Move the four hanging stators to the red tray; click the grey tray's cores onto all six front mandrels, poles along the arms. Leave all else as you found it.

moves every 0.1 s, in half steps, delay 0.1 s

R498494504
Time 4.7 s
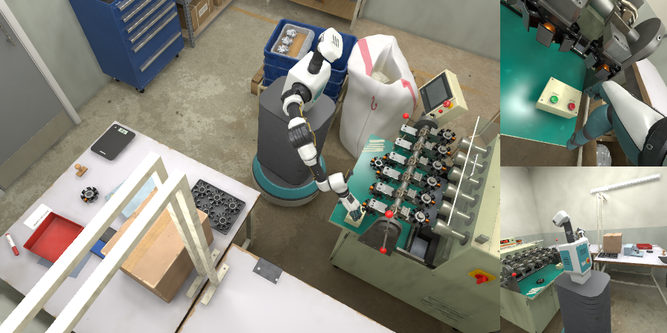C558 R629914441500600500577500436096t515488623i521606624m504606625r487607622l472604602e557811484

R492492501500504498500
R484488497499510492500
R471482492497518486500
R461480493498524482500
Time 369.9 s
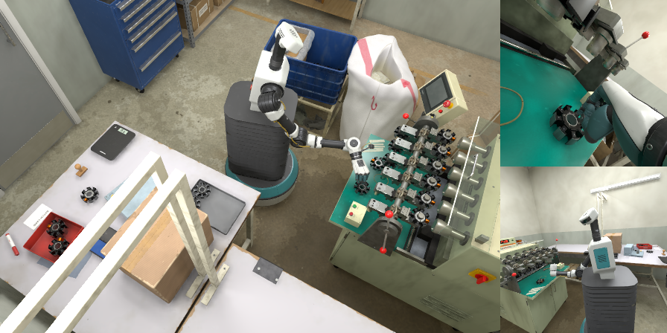C558 R659927487511587453520451415000t521544581i518547624m506544575r490540566l478539559e572909554

R507496509500498500500 B499501496
R504496506 B499500497
hold
hold
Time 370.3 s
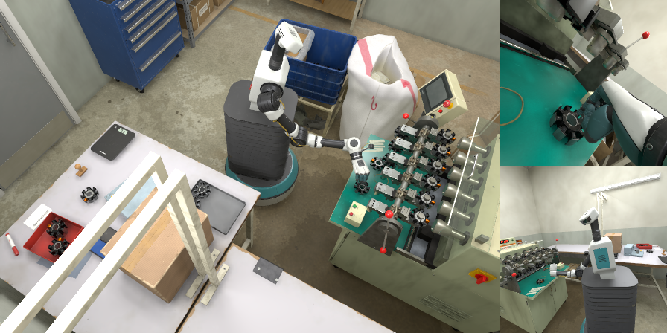C558 R659927487511588453520452415000t521544581i518547624m506544575r490540566l478539559e572908554

hold
hold
R496494502505502492500
R494492501511506485500
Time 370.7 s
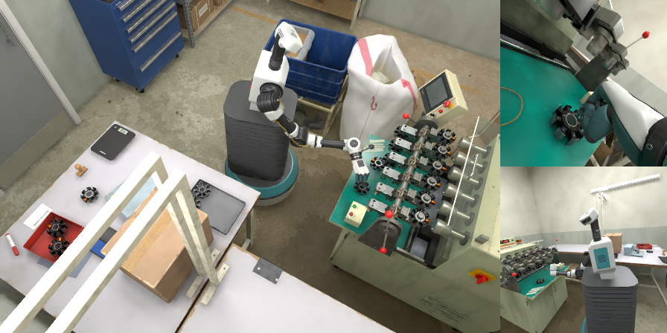C558 R659927487512588454519452414000t521544581i518547624m506544575r490540566l478539559e572909554

R492490499514510477500
R492490499516512473500
R492490501518512470500
R492490501520510470500
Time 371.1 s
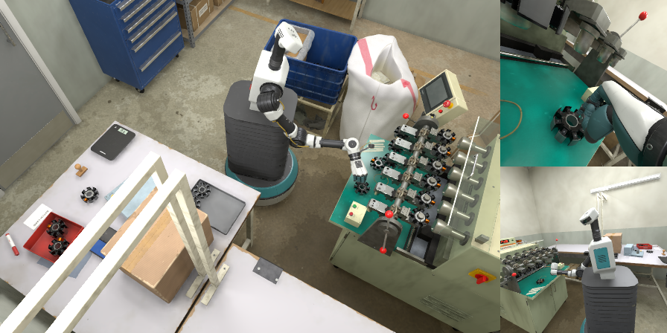C558 R658926487525589462505460408000t521544581i518547624m506544575r490540566l478539559e570910553

R490490499520510470500
R490492499520512470500
R490490499520512470500
R490490501518512470500
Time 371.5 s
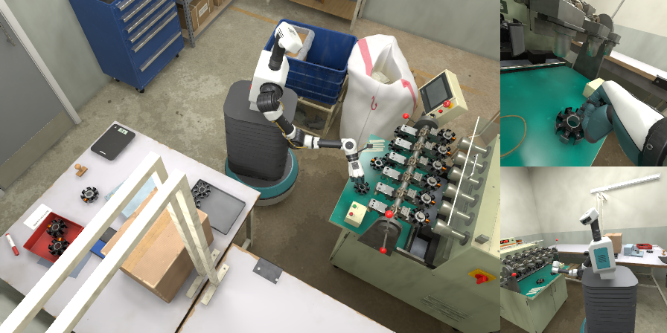C558 R657924487541587472490474404000t521544581i518547624m506544575r490540566l478539559e567911552

R490490501518512470500
R492492501518512472500
R494492501516510475500
R494494501512508481500
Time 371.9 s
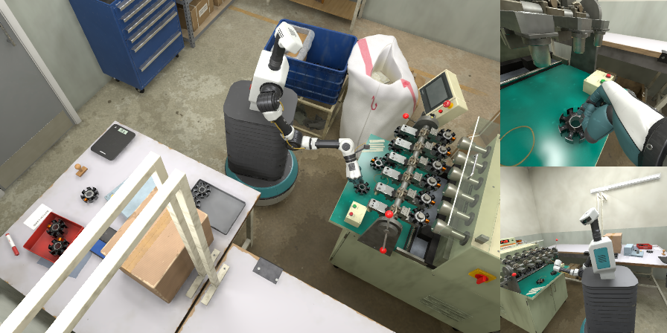C558 R656923487555581479479489403000t521544581i518547624m506544575r490540566l478539559e564913551

R494496501507504489500
hold
hold
hold
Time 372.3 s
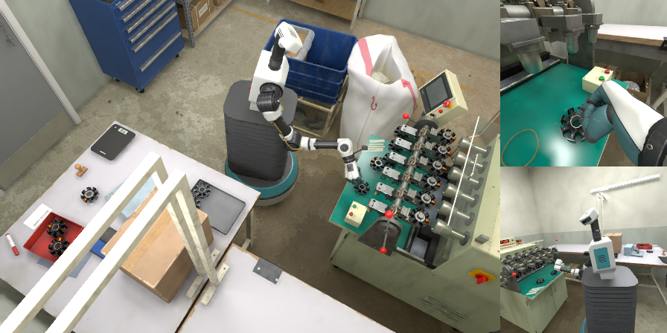C558 R655923487558579480477493403000t521544581i518547624m506544575r490540566l478539559e563914551

Rt500501502i499504501
Rt499499517i498518504m500501511r500499505l500499501
Rt497481538i500533505m498514534r499501524l500497514
Rt495458540i502548500m498536546r498527550l499510539
Rt496448525i504542496m498557537r498555550l494543547
Ri504527495m500543517r498564529l494565527
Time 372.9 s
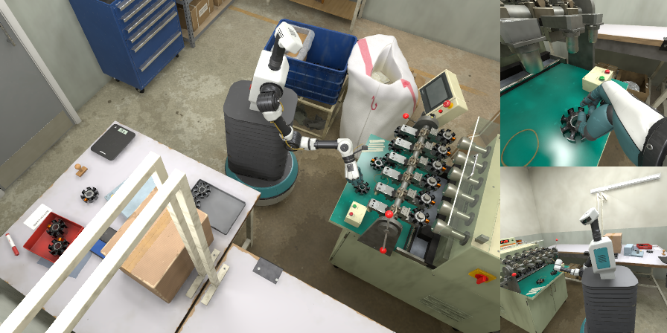C558 R655923487558579480477493403044t517517623i518587628m504566617r489550606l477539589e563913551

Rt499481498m500525502r500538506l496554503
Rt499493498m500512499r500518498l499528493
Rr500507498l500509496
hold
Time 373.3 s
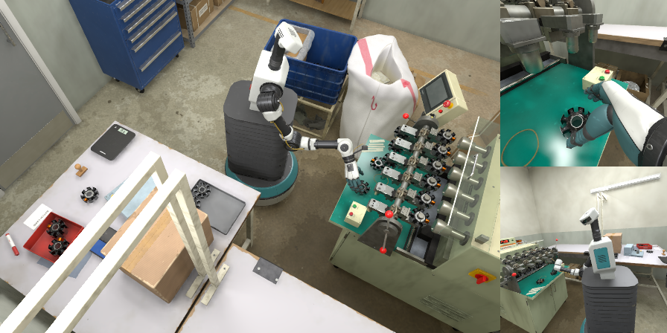C558 R655923487558579480477493403096t515489623i521606624m504604625r488603622l472603603e563913551

hold
R506508501
R514520501
R518530500500498498500l500501500
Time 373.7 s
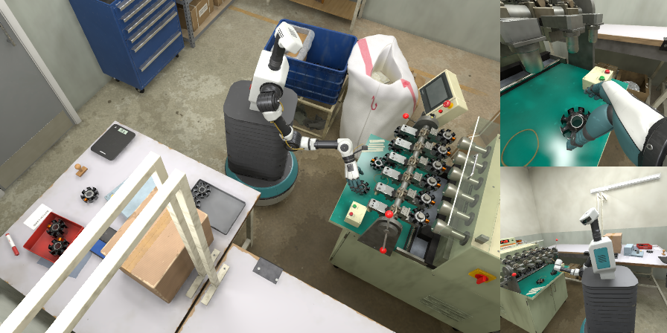C558 R656924487558579480477493403096t515488623i521606624m504606625r488607621l472604603e564913551

R514534501
R508536499
R504534500
R502530502
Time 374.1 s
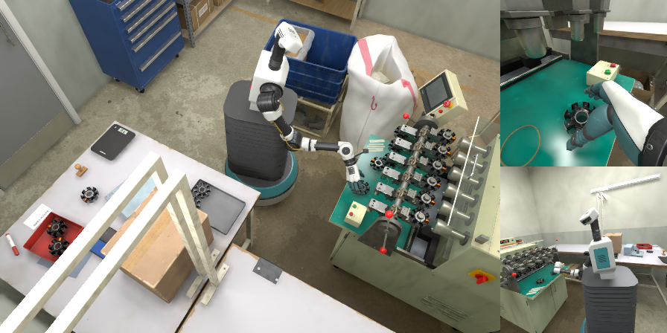C558 R659932486559578481478493403096t515488623i521606624m504606625r488607621l472603603e564913550

R500524502
R500514502
hold
hold
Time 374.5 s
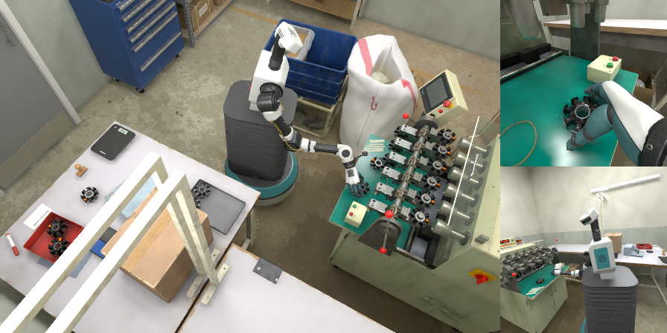C558 R660937486559578481478493403096t515488623i521606624m504606625r488607621l472603603e563913550

R498496502
hold
Rt500512501i500484501m500488500r499487500l500490505
hold
Rt500514501m500488500r499487500l500491504
R500498504502500500500t500509502i500498501m500499500r500494501l500499500
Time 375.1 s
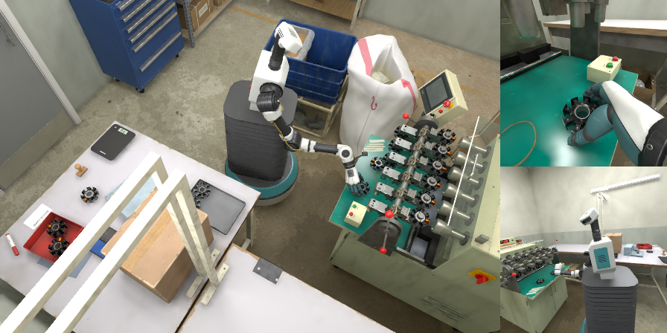C558 R659936486559578480478493403084t515496624i521594625m504596625r488598621l472594607e563913550

Rt502533501i500486502m500495500
Rt504555493i499472501m500488500r499497501
Rt504559488i499465498m500484499r499497500l500501500
Ri499463498m501481499r499495500l500499501
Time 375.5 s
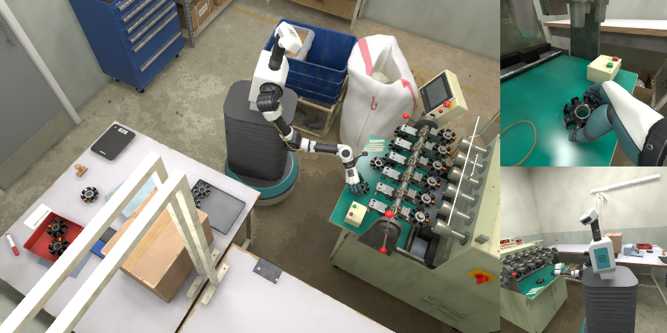C558 R660936487559578481478493403080t515502625i521597625m504597625r488597621l472594607e563913550

R498492500t504556487i499462497
R498478502m501480498
R492460503
R482444505r500492501
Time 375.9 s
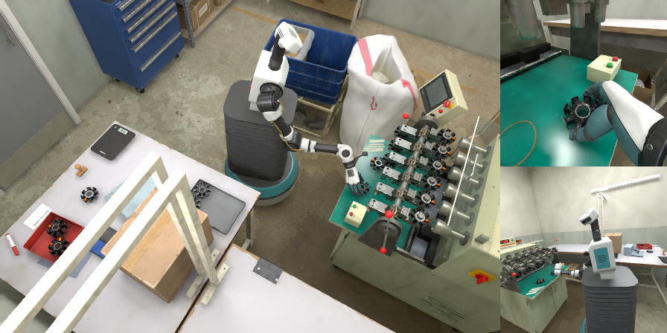C558 R659935487559579481478493403080t515502625i521597625m504597625r488593621l472593608e563913550

R475442508
R475448508
R482464505
hold
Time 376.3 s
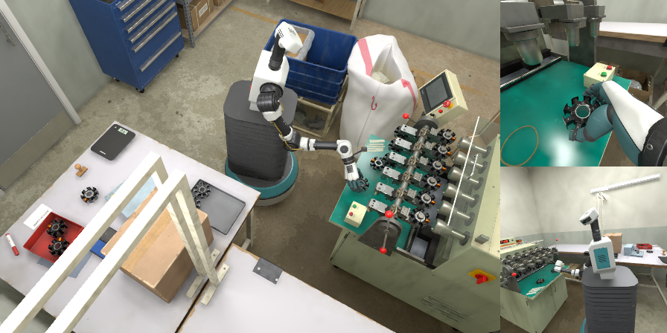C558 R655925488559578481478494403080t515502625i521596625m504597625r488591622l472593608e562914551

R496492502
hold
hold
hold
R499478510
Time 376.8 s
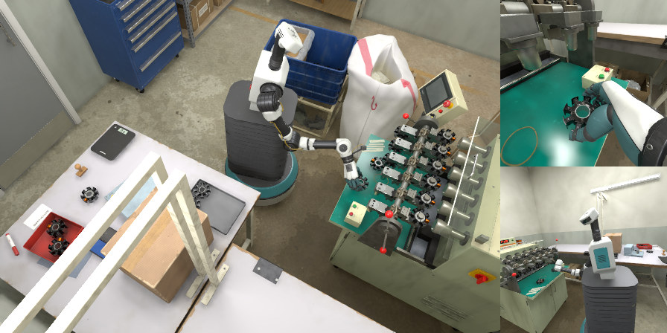C558 R655924488559578481478494403080t515502625i521596625m504597625r488591622l472593608e562914551

R500460520500498500500
R503436536
R502422544498496502500
R502406548498494502500
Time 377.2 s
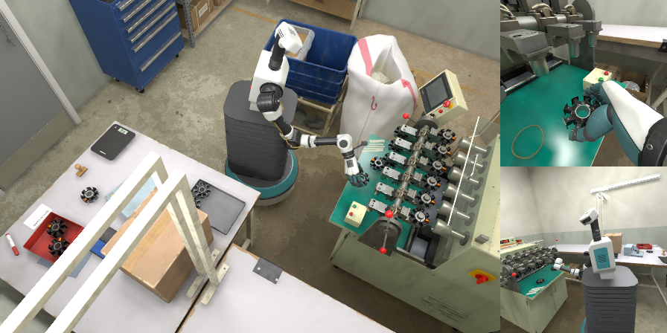C558 R655914493559579482479493402080t515502625i521596625m504597625r488591622l472593608e565913556

R499400540500490502500
R498398526500484500500
R497394510500476500500
R494394495498470502500
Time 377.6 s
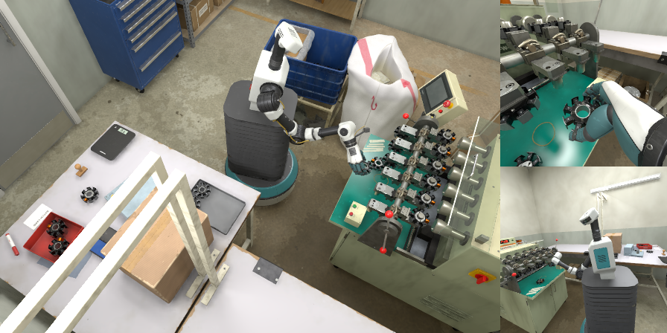C558 R655895499560579488490493401080t515502625i521596625m504597625r488591622l472593608e572908558

R492396481498466502500
R492402473500464502500
R492408471500464500500
R492426477500470500500
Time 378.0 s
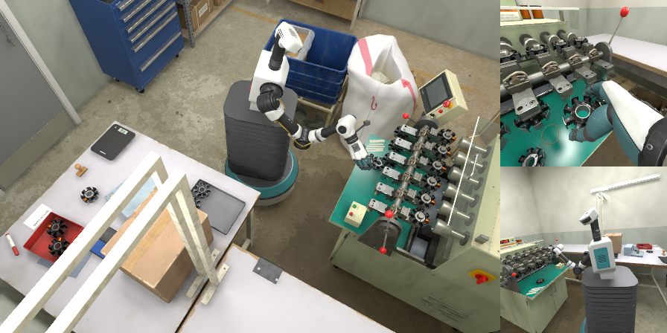C558 R654876495560580503514493401080t515501625i521596625m504597625r488591622l472593608e577902543

R493446485498478500500
R496470494
R498486500500496500500
hold
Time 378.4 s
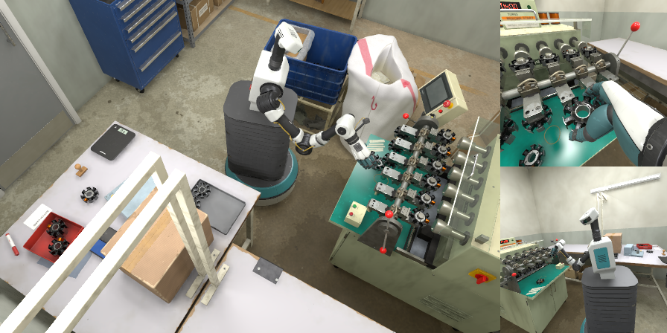C558 R653870493559580508524492403080t515501625i521596625m504597625r488591622l472593608e578899535

R498494502
hold
hold
R514496495
R531496485
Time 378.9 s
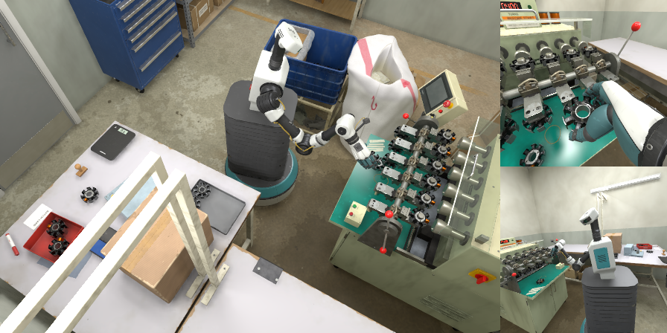C558 R654870492559580509524493403080t515501625i521596625m504597625r488591622l472593608e578898534

R554498471
R569500464
R575502462500500500500
R567504466
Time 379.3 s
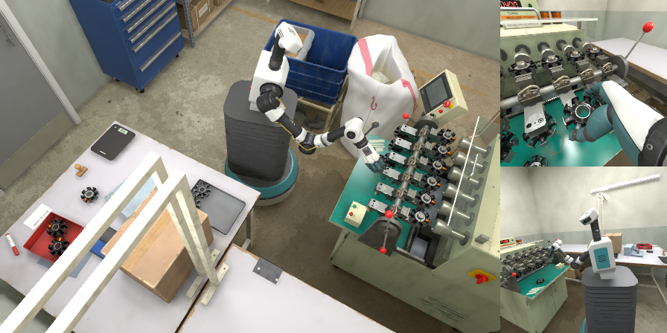C558 R667871485559580509524493403080t515501625i521596625m504597625r488591622l472593608e584892532

R556510471t503557487i499462497m501481499r500495500
R544516476
R529518486
R515516493
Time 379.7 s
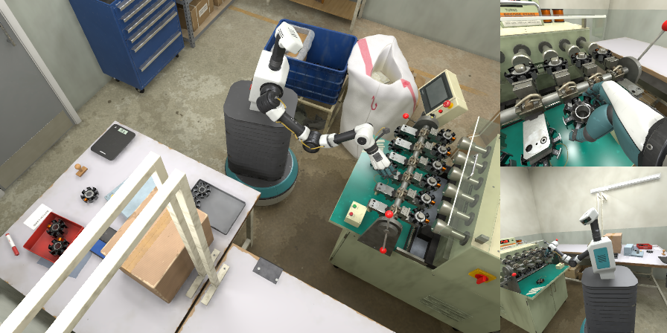C558 R677875480559580509524493403080t515501625i521596625m504597625r488591622l472593608e587888531

R504512500
R500510502
hold
hold
